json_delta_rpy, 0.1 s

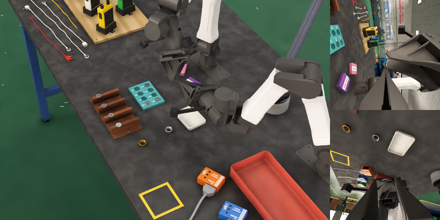R 325 -153 1037, 0 52 -85, -88 -41 -25, 34. L 314 -128 1024, -12 -99 3, -29 7 95, 0. Camera 1095 893 2207, -40 -57 -71, -82 57 1

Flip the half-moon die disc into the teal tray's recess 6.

{"right": {"position": {"x": -0.3, "y": -5.0, "z": -0.4}, "rotation": {"roll": 1.1, "pitch": -0.1, "yaw": -3.1}, "grip": 0.45}, "left": {"position": {"x": 1.0, "y": -0.4, "z": -4.7}, "rotation": {"roll": 0.8, "pitch": 6.1, "yaw": -0.2}}}
